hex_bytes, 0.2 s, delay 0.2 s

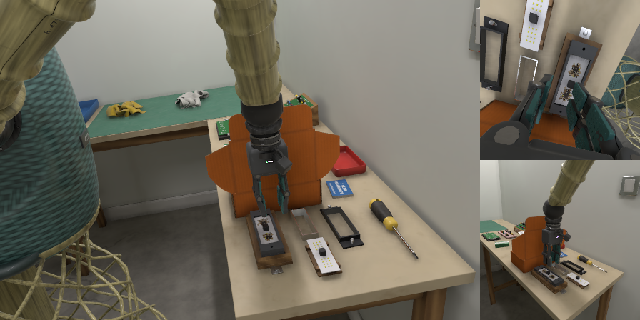R 18 450 722, 0 100 1, -99 0 -13, 35. Camera 549, -5 42 91, 99 12 0

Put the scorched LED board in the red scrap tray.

81182A7FB8097FC80FB0C
